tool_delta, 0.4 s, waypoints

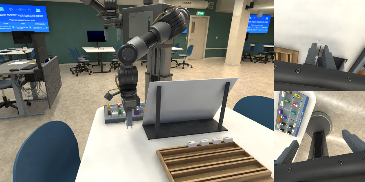R -163 24 1164, 0 100 0, -75 0 66, 110. L -33 359 641, 2 100 1, -20 0 98, 16. Base. Camera 479, 0 32 95, 100 0 0

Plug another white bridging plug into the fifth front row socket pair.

R499500500500500500500 L523656503499501500484 B500500500
